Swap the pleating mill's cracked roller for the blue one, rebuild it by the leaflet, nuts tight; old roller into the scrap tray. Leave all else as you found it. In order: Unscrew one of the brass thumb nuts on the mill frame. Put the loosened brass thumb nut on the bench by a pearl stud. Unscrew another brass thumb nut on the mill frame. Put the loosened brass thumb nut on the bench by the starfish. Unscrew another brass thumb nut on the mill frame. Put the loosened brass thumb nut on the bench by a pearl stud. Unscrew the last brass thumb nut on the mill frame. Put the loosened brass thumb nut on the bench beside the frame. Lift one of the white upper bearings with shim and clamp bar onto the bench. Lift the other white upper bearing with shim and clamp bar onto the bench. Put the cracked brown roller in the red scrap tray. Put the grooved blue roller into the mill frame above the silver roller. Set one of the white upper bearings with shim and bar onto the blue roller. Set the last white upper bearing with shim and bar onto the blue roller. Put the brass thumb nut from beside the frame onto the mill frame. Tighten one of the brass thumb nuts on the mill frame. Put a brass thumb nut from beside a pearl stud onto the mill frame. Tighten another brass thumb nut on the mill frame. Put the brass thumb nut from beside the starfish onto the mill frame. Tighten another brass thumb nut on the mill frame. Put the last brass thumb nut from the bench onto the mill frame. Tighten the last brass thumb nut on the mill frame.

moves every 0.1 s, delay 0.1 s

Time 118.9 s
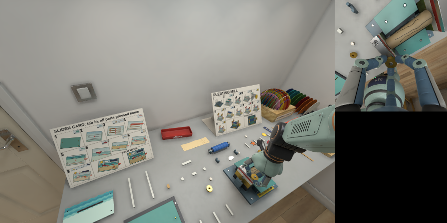C537 R592635316500600500584500446021t500481646i516510646m484509647e558514260

R501500500500449500500t500512495i487492493m517492491
R501499500500449499500t500513494i485491492m518491490
R500499500500448499500t500515493i483490491m520490489
R500500500500448500500
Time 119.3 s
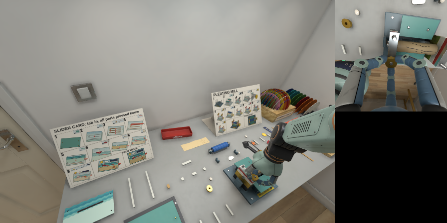C537 R593635316500600501600500509021t500481646i516509646m484509647e558514260

R501500500499449500500
R501500500499448499500
R500500501500449499500
R500500501500448500500
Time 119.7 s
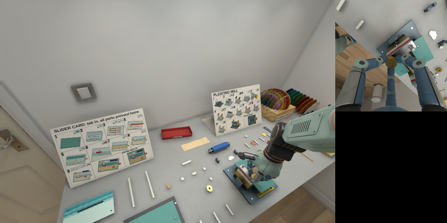C537 R593635315500600500564500576021t500481646i516509646m484509646e559514260

R501500500500449500500
R500500500500449499500
R500500500500448499500
R500500501500449500500
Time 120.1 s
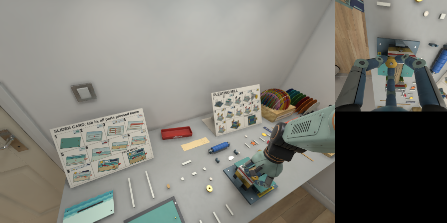C537 R593635315500600500493500600021t500481646i516509646m484509646e558514260

R500500501500449500500
R500500500500449499500
R500500500500449499500
R500500500499449499500
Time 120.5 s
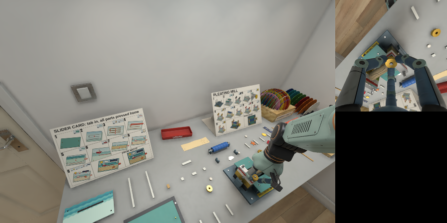C537 R593635316500600501425500567021t500481646i516509646m484509646e558514260

R500500500499449499500
R500500500500448500500
R500500500500448500500
R500500500500449499500
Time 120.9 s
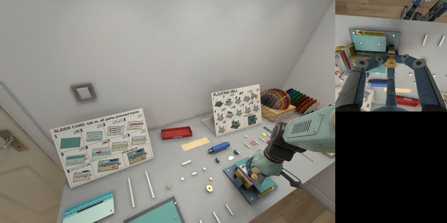C537 R593635316500600500400500496021t500481646i516510646m484509646e558514260

R500500500500448499500
R500500500500451500500
R500500500500470500500
hold
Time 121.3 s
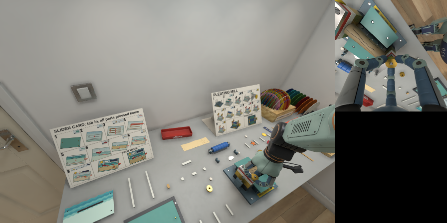C537 R593635316500600500427500431021t500481646i516510646m484509646e558514260

hold
R500500500500500500500
Rt500511495i487492493m515493492
R500500500500501500500t500504499i495497498m505497498
R500500500500503500500t500499500i501500500m499500500
R500500500500505500500t500497500i503502500m497501500
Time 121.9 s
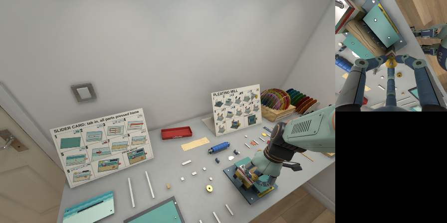C537 R593635316500600500430500429022t500481647i516510646m484509647e558514260

R500500500500511500500t500495500i504503500m496502500
R500500500500528500500t500494500i505503500m494504500
R500500500500545500500t500496500m496503500
R500500500500553501500
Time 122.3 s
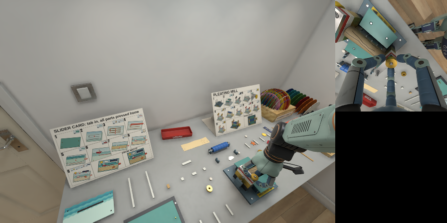C537 R593635316500600500416500446032t500476647i520512646m479511647e558514260

R500500500500554501500
R500500500500554500500
R500500500500555500500
R500500500501554500500
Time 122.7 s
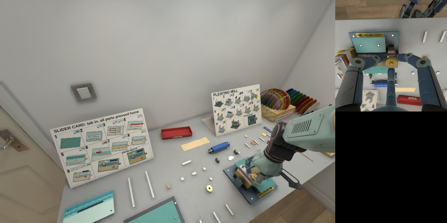C537 R593635316500600500403500524036t500474647i523513646m477513647e558514260

R500500500501554501500
R500500500500554501500
R500500500500555501500
R500500501500555500500
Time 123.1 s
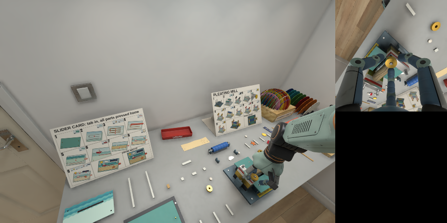C537 R593635316500600500451500587036t500474647i523513646m477513647e558514260

R500500500500555500500
R500500500500555501500
R500500500501555501500
R500500500501554500500
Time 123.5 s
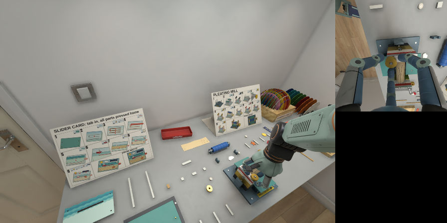C537 R593635316500600500530500595036t500474647i523513646m477513647e558514260

R500500500500555500500
R500500500500554501500
R500500500500554501500
R500500500500554500500
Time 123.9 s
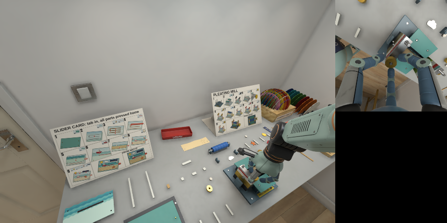C537 R593635316500600500590500543036t500474647i523513646m477513647e558514260

R500500500501554500500
R500500500501555500500
R500500500500555501500
R500500500500555501500
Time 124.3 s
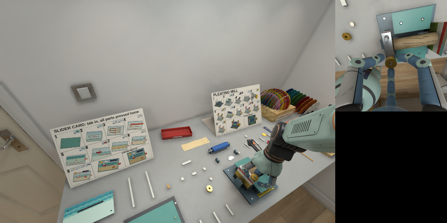C537 R593635316500600500589500454036t500474647i523513646m477513647e558514260

R500500500500551500500
R500500500500532500500
hold
R500500500500502500500
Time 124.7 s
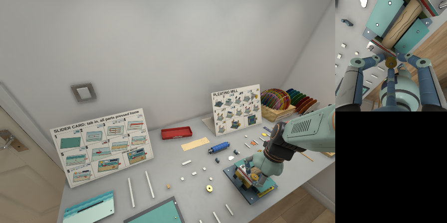C537 R593635316500600500549500413036t500474647i523513646m477513647e558515260

hold
hold
Rt500505500i495497500m505497500
R500500500500499500500i491495500
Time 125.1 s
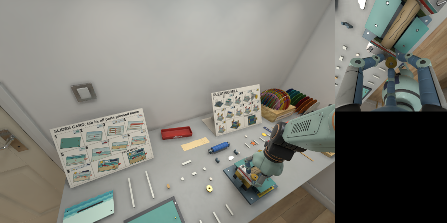C537 R593635316500600500548500412035t500475647i522513647m478513647e558514260

Rt500505500i496497500m505497500
R500500500500498500500t500505500i496497500m505497500
R500500500500495500500t500505500i500500499m505497500
R500500500500490500500t500503498i494497497m505497497
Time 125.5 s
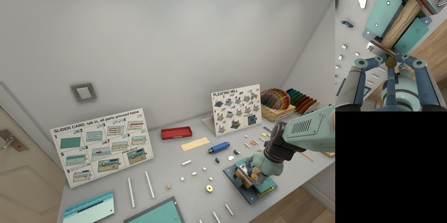C537 R593635316500600500550500413024t500480647i518510647m482510647e558514260

R500500500500481500500t500507496i488493494m511494494
R500500500500471500500t500510495i485491493m514493492
R500499500500461499500
R500499500500452499500t500510495i486491493m515493492
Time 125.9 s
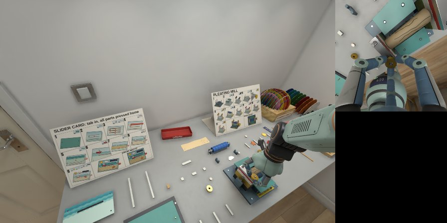C537 R593635316500600500577500436022t500481646i516509646m483509647e558515260

R500499500500449500500t500512495i485491492m517492491
R500500500500448500500t500513493i483490490m519492489
R500500499500448500500i482489490m520491489
R500499499500448500500
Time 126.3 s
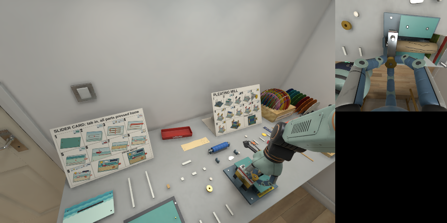C537 R593635316500600501599500516021t500482646i516509646m483509646e558514260

R500499500499448499500t500513494i482490490
R500499500500448499500
R500499500500448500500
R501499500499448500500
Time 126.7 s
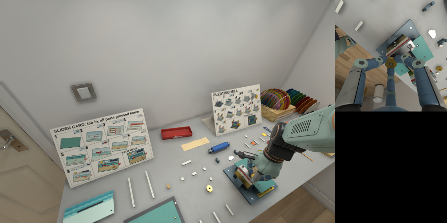C537 R592635316500600501567499574021t500481646i516508646m483509646e558514260

R501499500499448499500
R501499500500448499500
R501500500500448500500
R501500500500448500500
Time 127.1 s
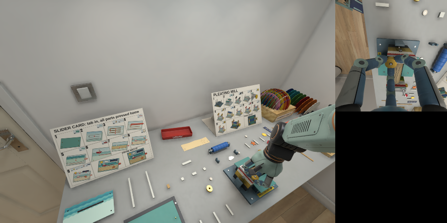C537 R592635316500600500495500600021t500481646i516508646m484509646e558514260

R501499500500449499500
R501499500500448499500
R501500501500448499500
R501500501500449499500
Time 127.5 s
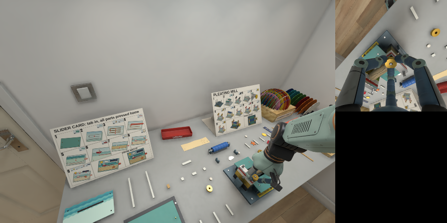C537 R592635315500600500427500568021t500482646i516508646m484509646e558514260

R501499501500447499500
R501500501500448499500
R501500501500448499500
R500500501500448499500
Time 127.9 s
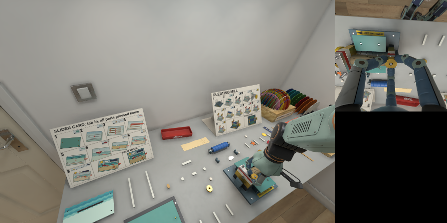C537 R593635315500600500400500497021t500482646i516509646m484509646e558514260

R500500501500448500500
R500500501500451500500
R500500501500469499500
hold
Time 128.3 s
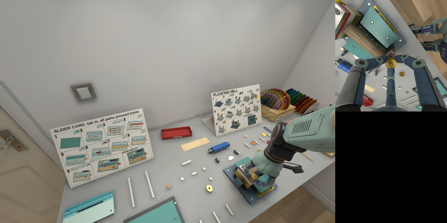C537 R593635316500600500427500432021t500482646i516509646m484509646e558514260

R500500501500498500500
Ri481491489m519491489
hold
Rt500510496i485493493m515493493
R500499501500502500500t500503499i495497498m505497498
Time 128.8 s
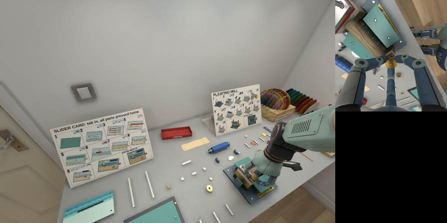C537 R593635316500600500430500428021t500482646i516509646m483509646e558514260

R499499501500503500500t500499500i501500500m499500500
R499499501501506500500t500497500i503501500m498501500
R500499500501512500500t500495500i504502500m496502500
R500500500500529500500t500494500i504503499m495503499
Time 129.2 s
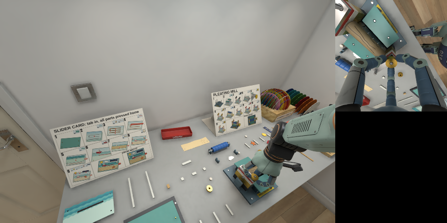C537 R592635316500600501426500433026t500479646i519510647m482510647e558514260

R500500500500546501500m496502500
R500500500500553501500t500498500i502502500
R500500500500555500500m499501500
R500500500500555500500
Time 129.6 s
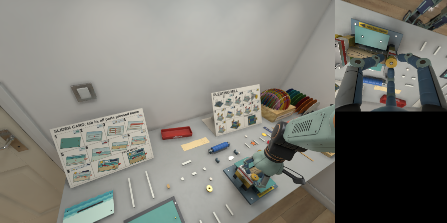C537 R593635316500600500400500494036t500474646i522513646m478512647e558514260

R500500500500556501500
R500500500500555501500
R500500500500556500500
R500500500500555500500
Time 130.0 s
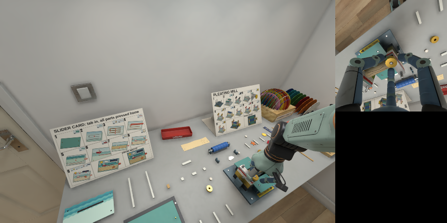C537 R593635316500600500429500570036t500474646i523513646m477513646e558514260

R500500500501555501500
R500500500501556501500
R500500500500556500500
R500500500500555500500
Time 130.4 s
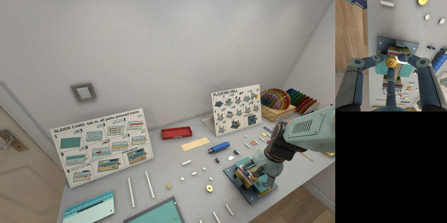C537 R593634316500600501505499600036t500474646i523513646m477513646e558514260

R500500500500555501500
R500500500500556501500
R500500500500555500500
R500500500501555500500
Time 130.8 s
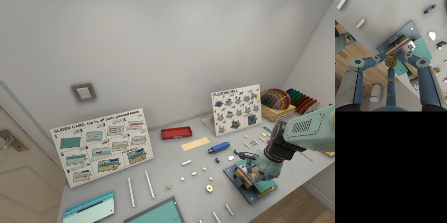C537 R593635316500600500577500564036t500474646i523513646m477513646e558514260

R500500500501556500500
R500500500500556501500
R500500500500556501500
R500500500501555500500
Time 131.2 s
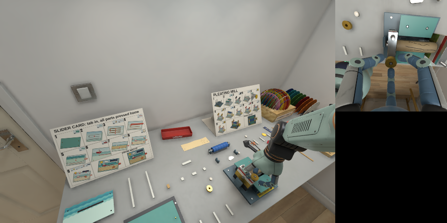C537 R593635316500600500597500475036t500474646i523513646m477513646e558514260

R500500499501555500500
R500500499500555500500
R500500500500552501500
R500500501500533500500
